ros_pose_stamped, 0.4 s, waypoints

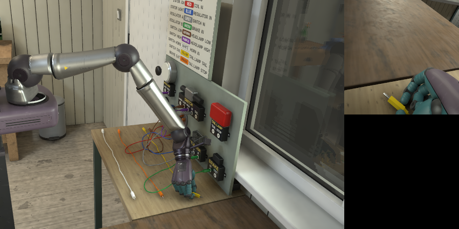R 535 -419 -4, 27 -26 -93, -70 -71 0, 2, tips 18 33 105, 19 57 107, 7 43 71, -10 40 62, -21 39 56. Base. Camera -85 -1220 742, 49 78 -39, 86 -50 7
pose: {position: {x: 0.5354, y: -0.4189, z: -0.0037}, orientation: {x: 0.908, y: -0.373, z: 0.176, w: 0.072}}
gripper: {position: 0.0024}
thumb: {thumb_x: 0.0178, thumb_y: 0.0329, thumb_z: 0.1053}
index: {index_x: 0.0186, index_y: 0.0572, index_z: 0.1066}
middle: {middle_x: 0.0067, middle_y: 0.0434, middle_z: 0.0706}
ring: {ring_x: -0.0097, ring_y: 0.0399, ring_z: 0.0623}
little: {little_x: -0.0209, little_y: 0.0393, little_z: 0.0564}
base: {forward: 0.0000, left: 0.0000, turn_left: 0.000}

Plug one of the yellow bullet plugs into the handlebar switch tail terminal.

pose: {position: {x: 0.5326, y: -0.4196, z: 0.0223}, orientation: {x: 0.908, y: -0.372, z: 0.176, w: 0.072}}
gripper: {position: 0.0001}
thumb: {thumb_x: 0.0178, thumb_y: 0.0345, thumb_z: 0.1045}
index: {index_x: 0.0185, index_y: 0.0547, index_z: 0.1057}
middle: {middle_x: 0.0067, middle_y: 0.0434, middle_z: 0.0693}
ring: {ring_x: -0.0097, ring_y: 0.0403, ring_z: 0.0610}
little: {little_x: -0.0209, little_y: 0.0402, little_z: 0.0544}
base: {forward: 0.0001, left: 0.0002, turn_left: 0.000}
